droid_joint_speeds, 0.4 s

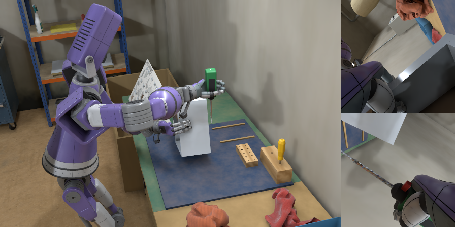R joints 137 54 -125 121 0 -37 18, 587 -152 1277, 97 -24 -6, 23 97 -6, 0, tips 16 46 120, 20 59 121, 5 47 123, -13 60 122. L joints 27 28 -54 113 -90 -21 31, 464 -27 1056, 99 -2 13, 5 96 -28, 9, tips 15 -31 124, 21 -55 125, 1 -55 124, -13 -55 121. Torso joints 511. Base. Camera 134 -1541 1999, 14 86 -49, 98 -20 -6

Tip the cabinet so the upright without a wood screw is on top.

[0.00, 0.00, 0.00, 0.00, 0.00, 0.00, 0.00, 1.00, 0.000, 0.000, 0.000, 0.000, 0.000, 0.000, 0.000, 0.000, 0.000, 0.000, 0.004, 0.002, 0.00, -0.01, 0.06, 0.09, -0.23, -0.28, 0.62, 1.00, -0.001, -0.001, -0.002, 0.000, 0.000, 0.000, 0.000, 0.000, 0.000, 0.000, 0.000, 0.000, 0.000, 0.000, 0.000, 0.000]
